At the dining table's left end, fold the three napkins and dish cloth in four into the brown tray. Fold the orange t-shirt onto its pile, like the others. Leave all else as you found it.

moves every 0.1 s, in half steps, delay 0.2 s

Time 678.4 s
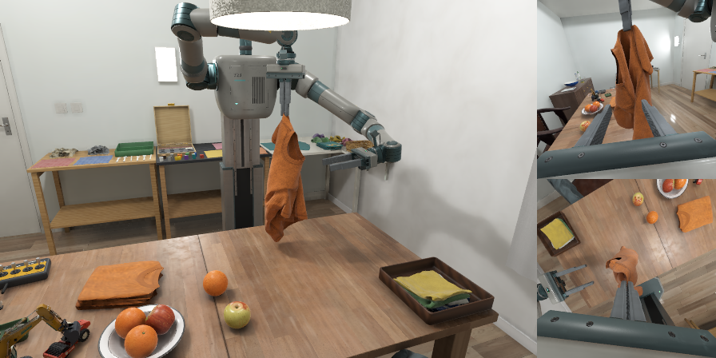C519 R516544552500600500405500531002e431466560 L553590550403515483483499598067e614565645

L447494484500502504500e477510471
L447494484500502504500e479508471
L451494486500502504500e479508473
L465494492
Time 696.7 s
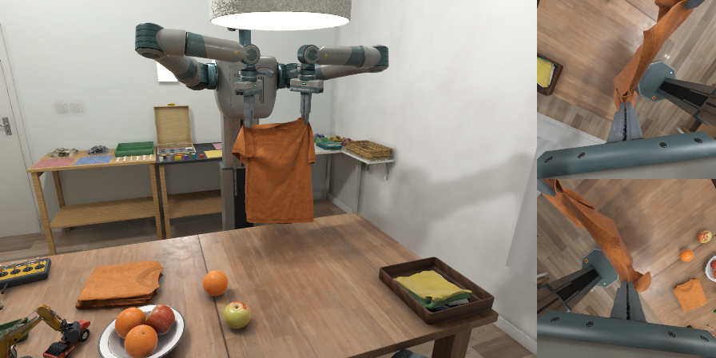C519 R481559578498600508453506412002e400481554 L538558596499600507415495553003e616493625

R480498556510500503500 L482500556510472501500
R482498554510500503500 L482500554510480501500
R482500552511500505500 L482500552512490503500
R482500550511500505500 L484500551512496503500
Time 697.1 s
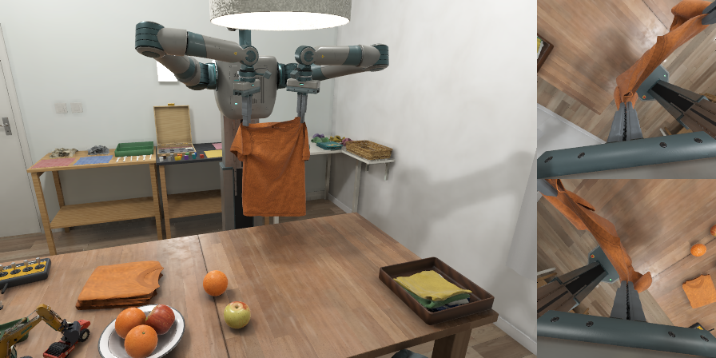C519 R478559588496599513453510412002e400480554 L535558605497599513408492537003e616492626

R482502548512500503500 L484502551512500503500
R482504548512500503500 L484504549512500503500
R482504548512500503500 L484504549512500503500
R485506547512500503500 L485506547512500503500
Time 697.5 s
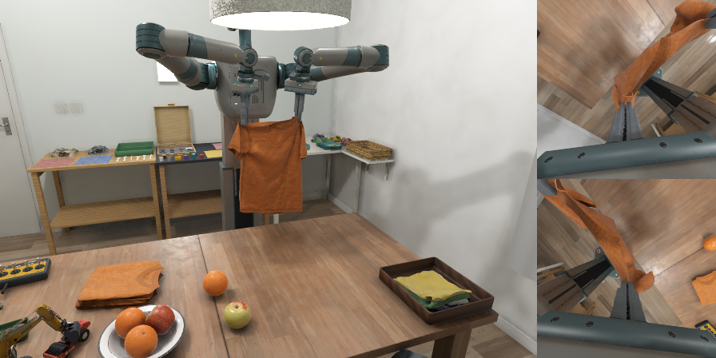C519 R475559596494598520453515413002e401482554 L532559614495598520407488535003e616492626

R485506545512500503500 L485506545512500503500
R485508543511502505500 L487506543512500503500
R486506539510500503500 L487506541510500503500
R491504527508500503500 L491504529
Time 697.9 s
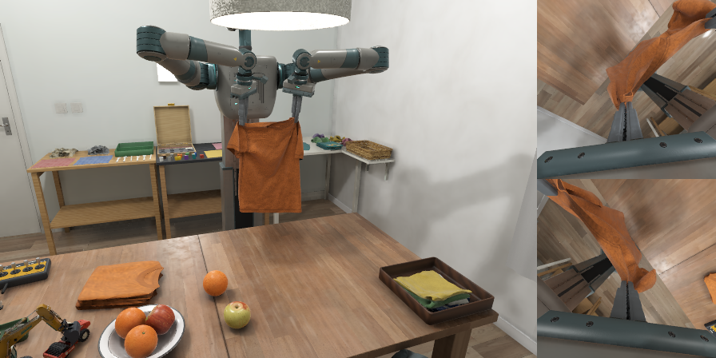C519 R473561604492596527452520414002e401484553 L530560621493596527408483534003e616494625

R494502515 L494502515504500500500
hold
hold
R498498502
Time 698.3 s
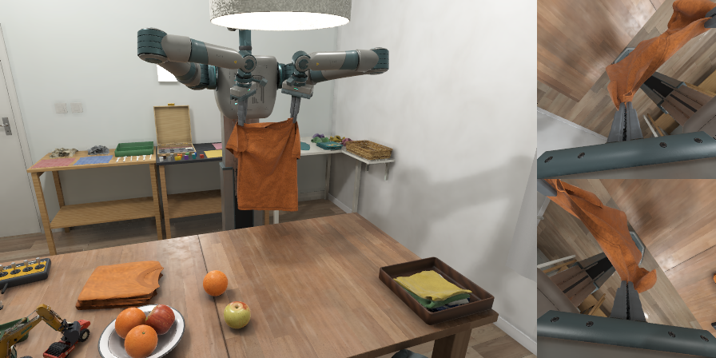C519 R472562607491595530452522415002e402485553 L529561625492595530408481534003e616495625

hold
hold
hold
R498500502 L500500502
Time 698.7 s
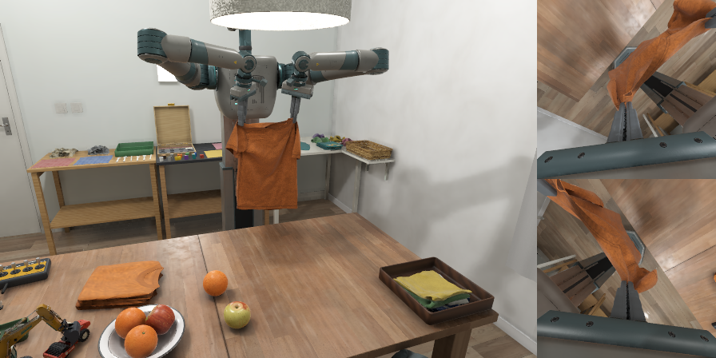C519 R472561607491595530452522415002e402485553 L529561625492595530408481534003e616495625

R498510502e498506502 L500508502e502506504
R498526502e498522502 L500524502e502522504
R498542502e498542502 L498542504e502542502
R498556502e500558498 L498556502e502558500
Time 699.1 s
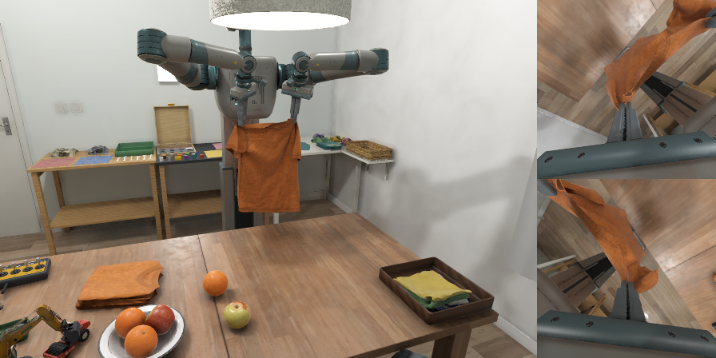C519 R472564607491595530452522415002e402486553 L529563625492595530408481534003e616496625

R498564502e500564496 L500564502e502564498
R498560502e500560496 L500558502e502560500
R498552504e500554498 L500552502e502554500
R498546504e498550500 L498544504e500548502
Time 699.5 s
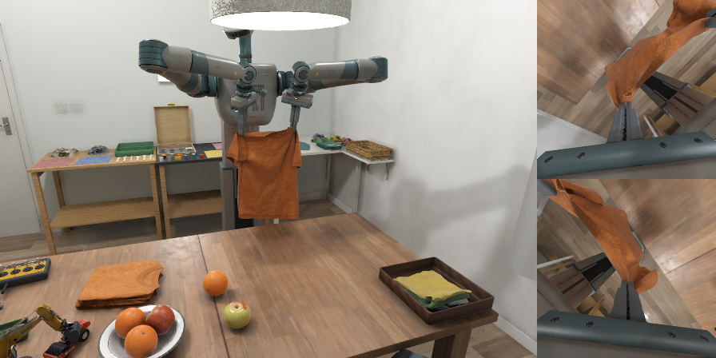C519 R472574607491595530452522415002e402496553 L529573625492595530408481534003e616507625

R498548504e498554500 L498548504e500552500
R498550502e498556500 L498550504e500554500
R498546502e498554500 L500548502e502554502
R500534502e496544502 L500536500e502544502
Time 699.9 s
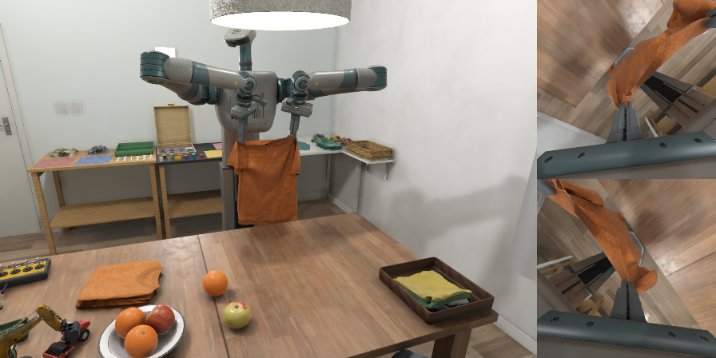C519 R472583608491595530452522415002e402505553 L529582625492595530408481534003e616515625

R500518502
R498506502
hold
hold
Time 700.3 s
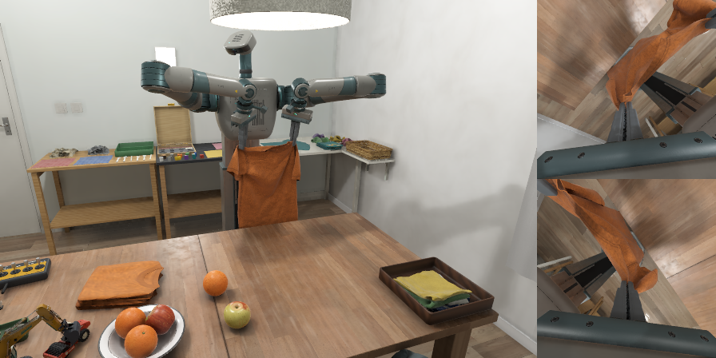C519 R472588607491595530452522415002e402510553 L529587625492595530408481534003e616521626

hold
hold
hold
hold
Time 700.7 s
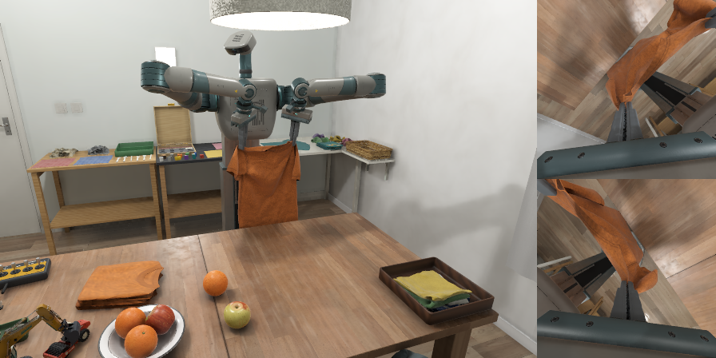C519 R472588607491595530452522415002e402510553 L529587625492595530408481534003e616521625

hold
hold
hold
hold
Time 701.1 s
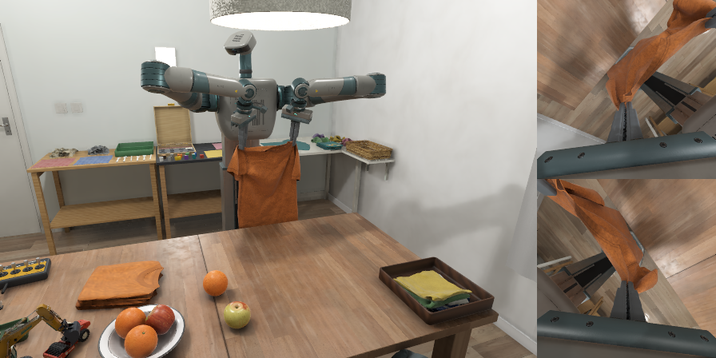C519 R472588607491595530452522415002e402511553 L529587625492595530408481534003e616521625

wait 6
R503506490494500499500 L503504490496502500500
R509512477490500497500 L507512477490504499500
R512516467488500497500 L510516465488506499500
R512518463487502494500 L510520463486506496500
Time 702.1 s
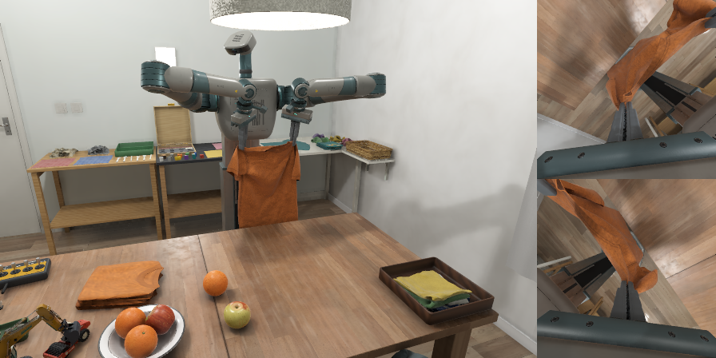C519 R472588606491595528452521415002e402510553 L529588624492595529408482535003e616521626

R512520463486502496500 L510520461486506496500
R512522463487500494500 L508522463484508496500
R512524463486500496500 L508524463486508498500
R512526463485500494500 L510526463486508498500
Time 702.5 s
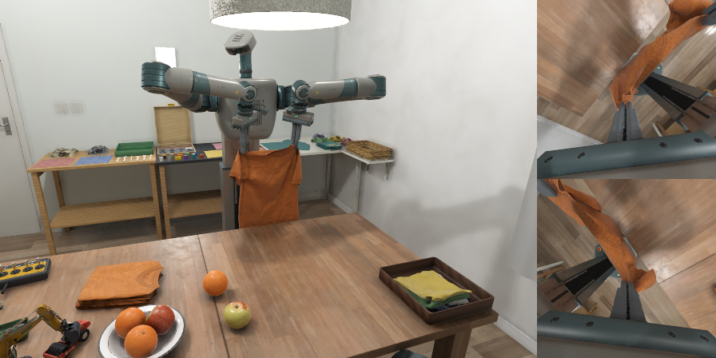C519 R475592599494598520452515413002e402511553 L531592616495598520409487540003e616523625

R512528463484500496500 L510526463486506498500
R512528463487500494500 L512526463484506496500
R512528463486500496500 L510528465484504496500
R510530463486502496500 L510530463486502496500
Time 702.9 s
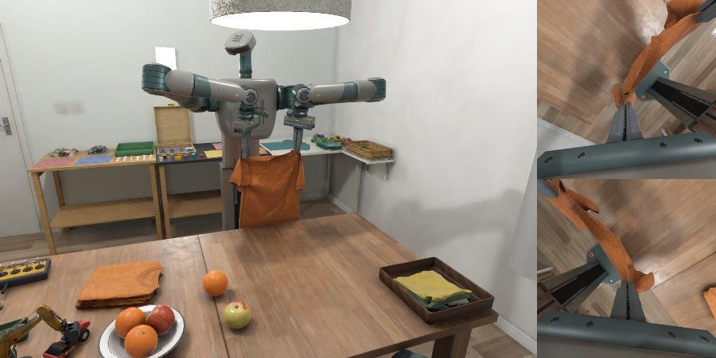C519 R477597593496599513453509412002e403513552 L533596610496599514411490545003e617526625

R510532465486500496500 L510532463486502496500
R510534465487500494500 L512534465487500494500
R510536465487500494500e504516496 L512536465487500494500
R510538465485500494500 L510538465487500494500
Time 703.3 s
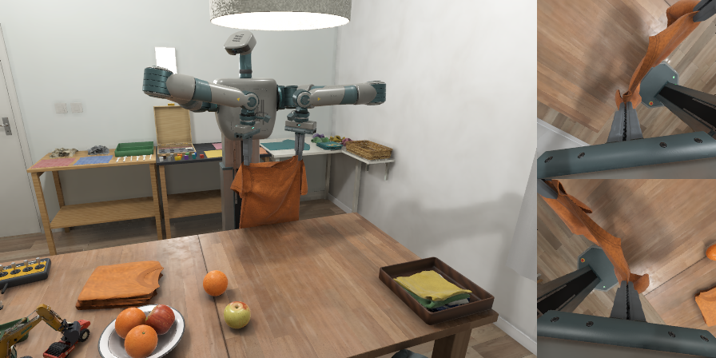C519 R479603585499600504453503412002e404516551 L535603602498600504412497547003e617530624

R510540465484500496500 L510540465486500496500
R510542463486500496500 L510542465484500496500
R510544463486500496500 L512544465484500496500
R510542465486500496500 L510544467487500494500
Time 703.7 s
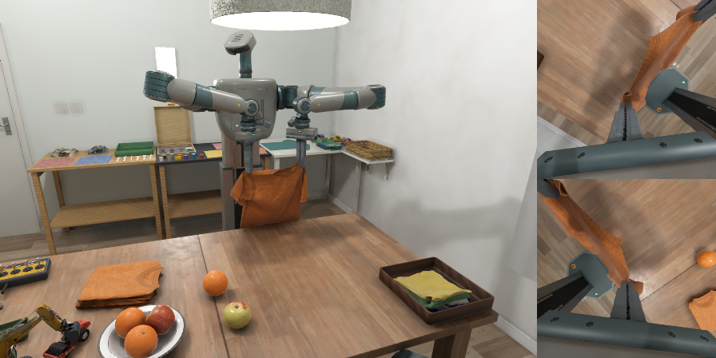C519 R481610579501600497453498412002e405520550 L537609596501600498412502547003e617534624

R506528479 L507530477e498516496
R501514490 Le498506496
hold
hold
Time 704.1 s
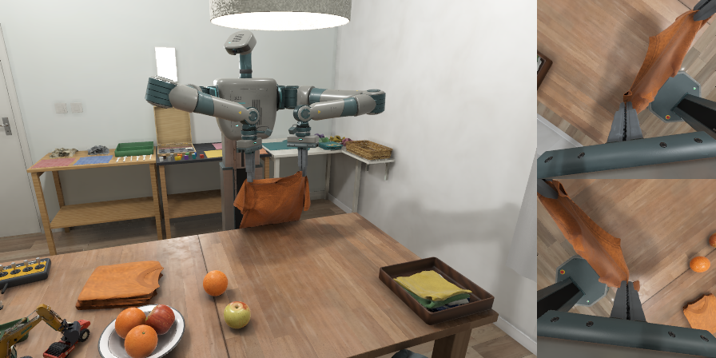C519 R483617574503599490453493412002e406524550 L539616591503600491412507546003e616538623

hold
hold
hold
R500498502 L500498500498500500500
